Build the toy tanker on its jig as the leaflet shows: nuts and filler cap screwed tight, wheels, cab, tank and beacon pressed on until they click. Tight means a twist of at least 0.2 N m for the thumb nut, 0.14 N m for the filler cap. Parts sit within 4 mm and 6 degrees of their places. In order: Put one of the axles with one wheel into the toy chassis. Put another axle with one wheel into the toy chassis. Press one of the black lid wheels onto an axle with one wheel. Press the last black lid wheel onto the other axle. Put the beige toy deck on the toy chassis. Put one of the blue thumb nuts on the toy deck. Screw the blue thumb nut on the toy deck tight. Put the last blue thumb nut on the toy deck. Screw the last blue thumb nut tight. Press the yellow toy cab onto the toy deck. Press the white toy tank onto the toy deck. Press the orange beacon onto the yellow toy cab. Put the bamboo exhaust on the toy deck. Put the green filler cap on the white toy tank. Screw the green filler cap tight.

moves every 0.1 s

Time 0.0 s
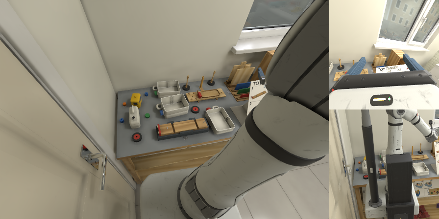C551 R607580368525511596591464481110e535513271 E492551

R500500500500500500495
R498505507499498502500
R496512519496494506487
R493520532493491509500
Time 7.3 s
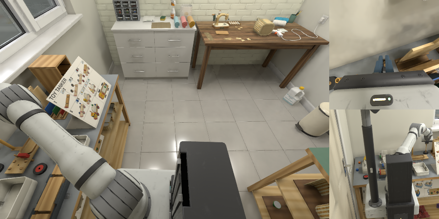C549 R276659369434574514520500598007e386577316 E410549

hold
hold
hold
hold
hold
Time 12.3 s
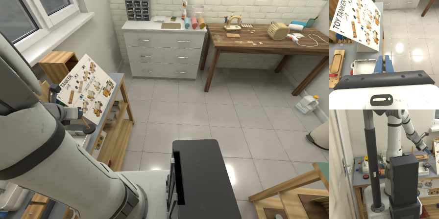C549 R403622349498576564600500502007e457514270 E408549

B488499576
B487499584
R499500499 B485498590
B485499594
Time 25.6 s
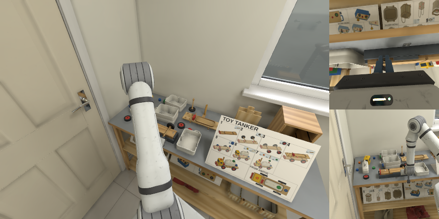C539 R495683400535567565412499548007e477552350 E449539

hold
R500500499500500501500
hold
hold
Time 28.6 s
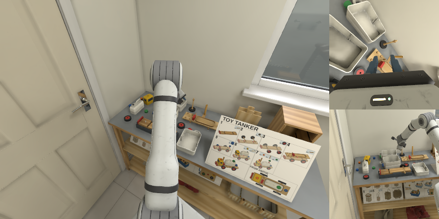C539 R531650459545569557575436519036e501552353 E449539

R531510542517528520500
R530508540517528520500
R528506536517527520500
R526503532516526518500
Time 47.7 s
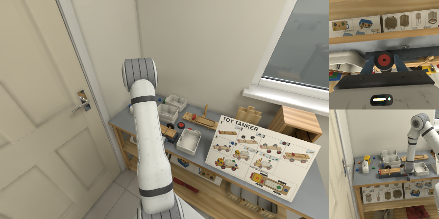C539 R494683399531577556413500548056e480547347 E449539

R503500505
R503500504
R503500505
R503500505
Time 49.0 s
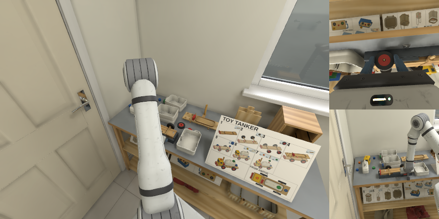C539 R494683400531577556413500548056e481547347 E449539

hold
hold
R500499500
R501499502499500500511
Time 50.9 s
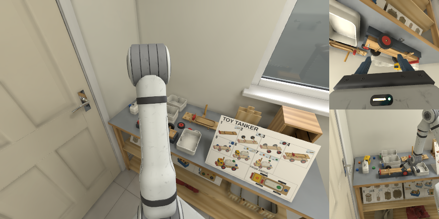C539 R494663399511571569404525489077e490533330 E449539

R510481513503469481500
R512485514503469480503
R514489515503469479500
R515493515503470479500
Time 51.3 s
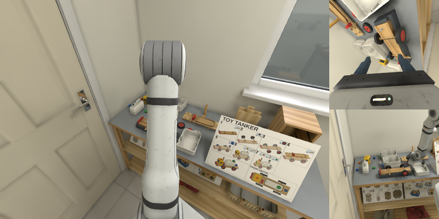C539 R499656405497567575431553451080e499531327 E449539

R515498515503470479500
R516501516503471478500
R517503516503471478500
R517505515503471478500
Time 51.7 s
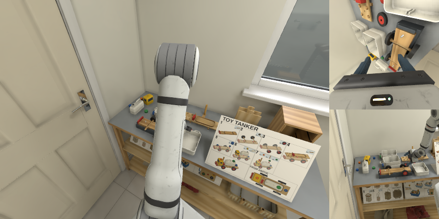C539 R506657411486566574479571433080e507533330 E449539

R517507515504471478500
R517507515504471478500
R516507515504471477500
R515507515505471477500
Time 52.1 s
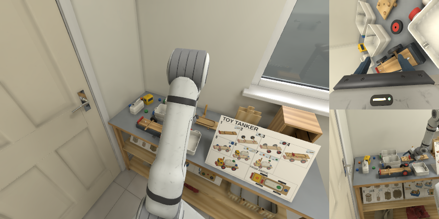C539 R514660418477568569534572440080e514538335 E449539

R515508514505471478500
R515508513504471478500
R514508513504471478500
R513508513505471478500
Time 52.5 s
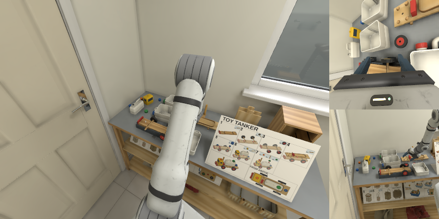C539 R520663424471573562577556470080e519543340 E449539

R513509512505471479500
R512510512504471479500
R511510512504472479500
R510511511504473480500
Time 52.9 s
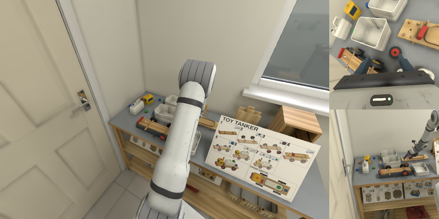C539 R525667429469578555594532507080e522548345 E449539

R509511510503476483500
R508510509502479485500
R506511508502482487500
R504512507502485490500
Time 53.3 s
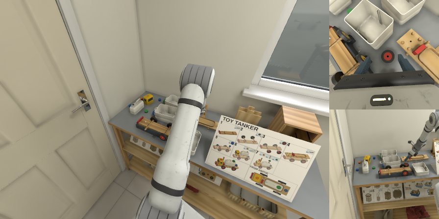C539 R529672433471583548591507542080e524553349 E449539

R502513505500491494500
R500512504500496498500
R499508503
R500503501500500500500
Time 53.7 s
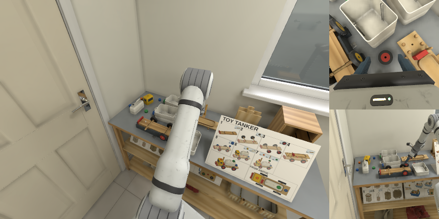C539 R529677436472585545585500553080e525558352 E449539

hold
hold
R500500500
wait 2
R499508502500500500497
R499516505
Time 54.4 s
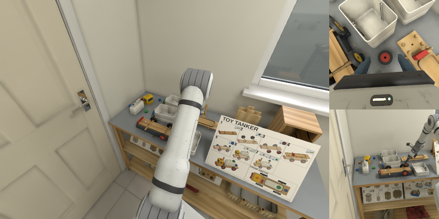C539 R529679436472585545585500553080e525558353 E449539

R499520506
R499519505500500499493
R498518504
R498515504500500500500
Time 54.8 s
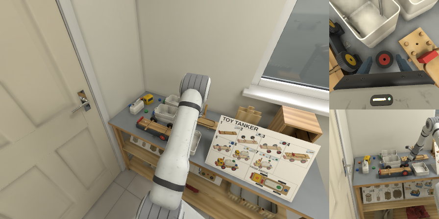C539 R528687438473585545585499553070e525565357 E449539

R499511503
R499508502
hold
R500501500500500500477
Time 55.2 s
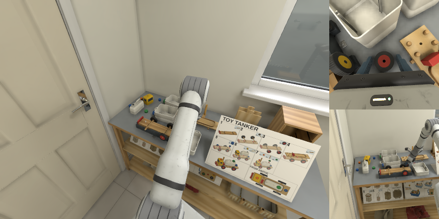C539 R528691439472585545585500553070e525568359 E449539

hold
hold
hold
hold
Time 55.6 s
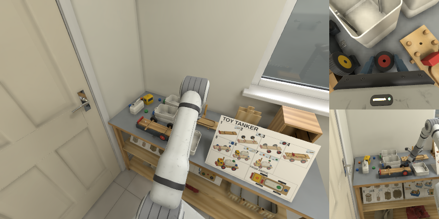C539 R528691439472585545585500553057e525568359 E449539

hold
hold
hold
R500486500501502501500
R500471499502506503500
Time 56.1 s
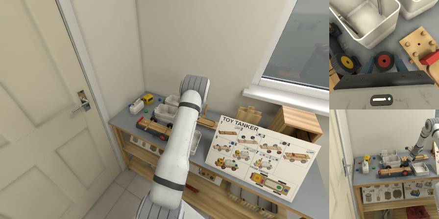C539 R528687439472584546586500551056e525566358 E449539

R500462497501515510500
R500462496501524517500
R501464496501529521500
R500466495501530523500
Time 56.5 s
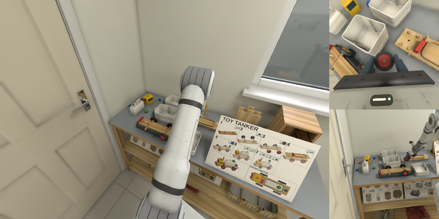C539 R528671437471576558596524517056e524555350 E449539

R500467494501530524500
R501468494501530524500
R499470493501529525500
R496473492501528525500
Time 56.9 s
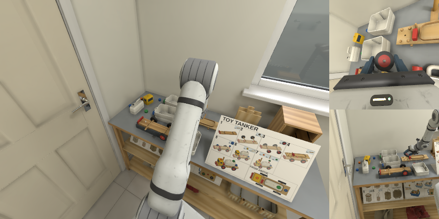C539 R528659435473566570582554481056e523546342 E449539

R493477491501528526500
R489481489501528527500
R485486488500527527500
R481490487499526527500
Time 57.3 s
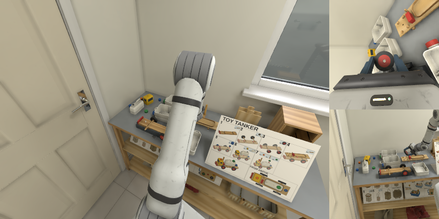C539 R522650429482555581533581452056e518539336 E449539

R477495485499526528500
R473499482498526528500
R469505480497526528500
R464509479496526528500
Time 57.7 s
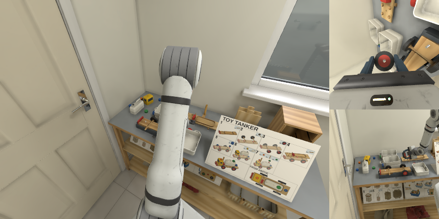C539 R510651421492553585476581447056e509536333 E449539

R461513479495526527500
R459515481495527526500
R458516483497528525500
R457517486499528524500
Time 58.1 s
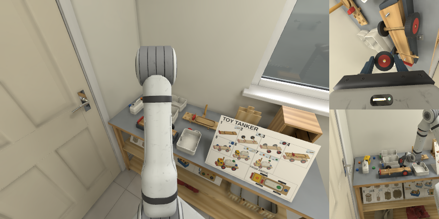C539 R492657413505557582428560463056e493536334 E449539

R458517490502529523500
R459517494504530522500
R461517497507529521500
R465515499509528520500
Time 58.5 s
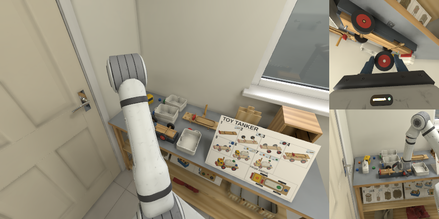C539 R474665410523555580405532505056e473542339 E449539

R471513501508525518500
R476511502508522515500
R481509502507519512500
R484507502506516510500
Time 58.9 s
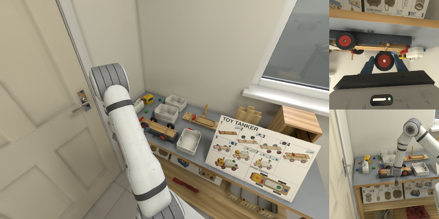C539 R464669411536553577408509538056e459550341 E449539

R488505501504512508500
R492504500503508506500
R496502500502504503500
hold
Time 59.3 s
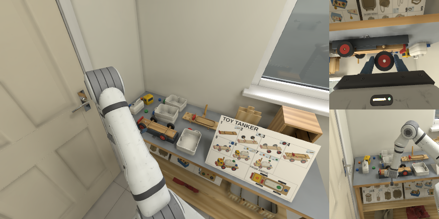C539 R461671411541553575412501548056e455553341 E449539

R499499501500500500500
R500499501
R500500500
hold
hold
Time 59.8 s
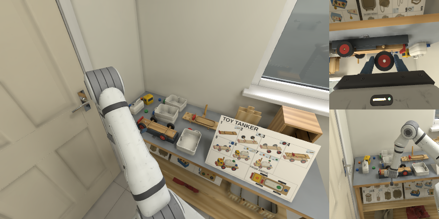C539 R461671411541553575412501548056e454553341 E449539

R500508500
R501517500501501501500
R501521501
R501521501
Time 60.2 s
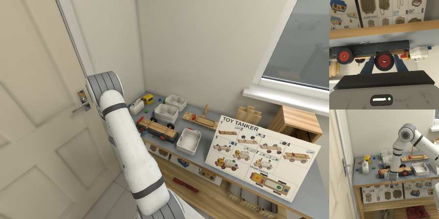C539 R461678412541552575413499548056e452558344 E449539

R501518501
R501515502
R502509504
R503504506
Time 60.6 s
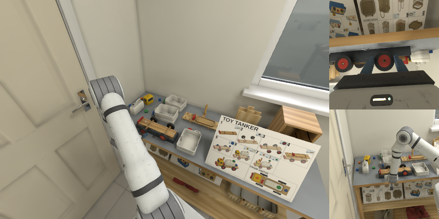C539 R461683413541552575413499548056e451563348 E449539

R503501505
R503500504
R502500503
R502500503
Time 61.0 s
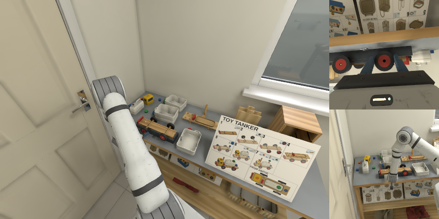C539 R462684415541552575412499548056e452564349 E449539

hold
hold
hold
R501500502
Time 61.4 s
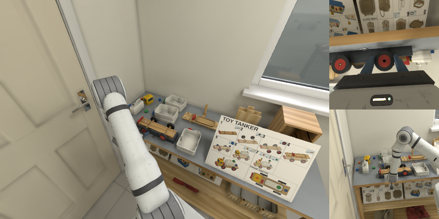C539 R463684415541552575412499548056e452564350 E449539

R503500504
R503500505
R503499505
R503499505
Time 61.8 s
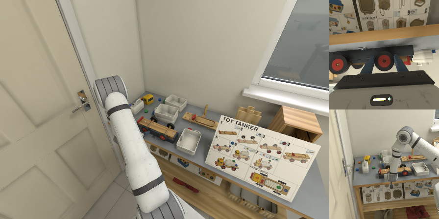C539 R464684417541552575412499548056e453564350 E449539

R503500505
R503500505
R504500507
hold
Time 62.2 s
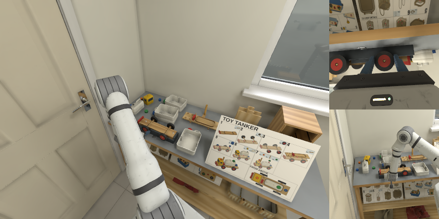C539 R464684419541553575412500548056e454564351 E449539

R505500507
hold
hold
R503500503
R501500501
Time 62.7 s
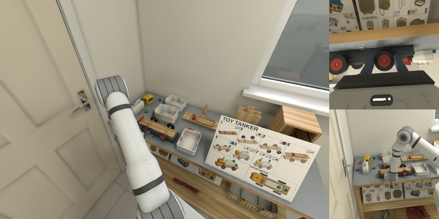C539 R464684418541553575412499548056e454564351 E449539

R499500497
R498500494
R498500495
hold
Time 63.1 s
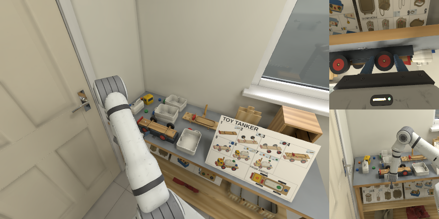C539 R464684417541552575412499548056e453564350 E449539

hold
R500499500
R501499501500500500511
hold
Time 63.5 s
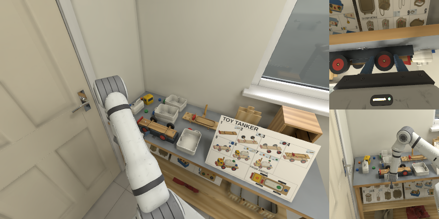C539 R464684417541552575412499548057e453564350 E449539

R501500501
hold
hold
hold
R495494489500501501500
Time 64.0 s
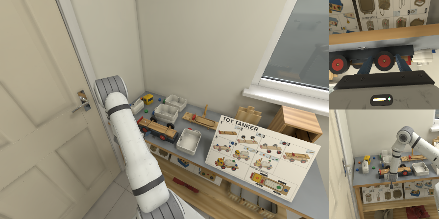C539 R464684417541552575412499548067e454564351 E449539

R492486481501503504490
R500475485506508512500
R513469495510514521480
R524468504512518527500
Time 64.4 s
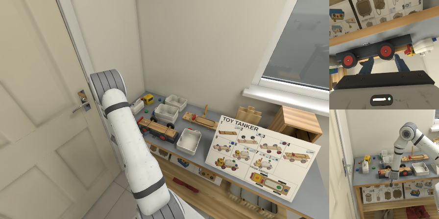C539 R464676412540553575418485555061e456554344 E449539

R528470509512520528485
R531475513512521528500
R534481514513521528497
R536487514513521528500
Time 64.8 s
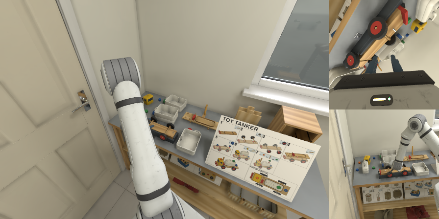C539 R478663417539557572458441569039e470545340 E449539

R538490514513521528500
R539493515513522528500
R540496516512522527500
R541498517512522527500
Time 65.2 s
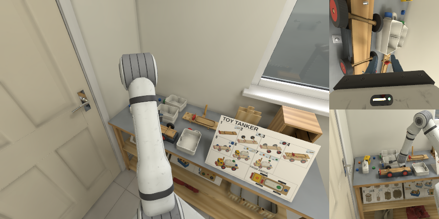C539 R495660424538560570511422561039e482542341 E449539

R541499517512523527500
R542500516512523527500
R542501516512523527500
R542501516512523527500
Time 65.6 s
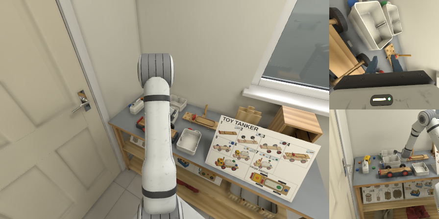C539 R513660431536564568560428535039e494543344 E449539

R541500516512524526500
R541501516511524526500
R541503516511524526500
R540503516511524525500
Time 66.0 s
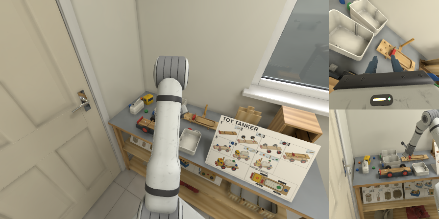C539 R531661438534567566590456497039e505546347 E449539

R538504515510523523500
R534505514509520520500
R529508512508518518500
R524511511506515514500
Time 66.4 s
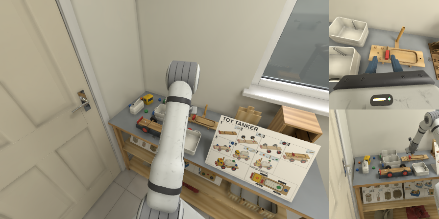C539 R545663444533569565593485468039e513551350 E449539

R519513510505511511500
R512513508503506506500
R506511505501503502500
R502507503
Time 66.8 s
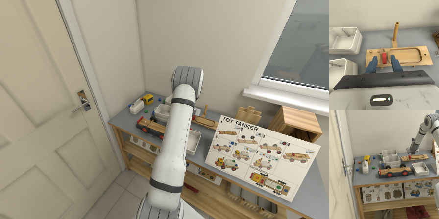C539 R552669448533570564589500454039e517557354 E449539

R500503502
hold
hold
R500500500
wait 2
